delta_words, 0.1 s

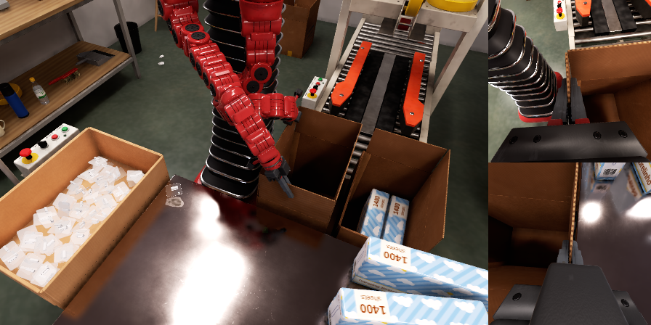R 163 859 626, 49 84 -22, -43 1 -90, 4. L 215 855 1010, 28 73 62, 90 2 -43, 4. Camera 1731, 0 75 67, 100 0 0

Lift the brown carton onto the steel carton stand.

R right 1 down 9 near 1 tipaway 0 close 4 L down 8 tipaway 0 close 4
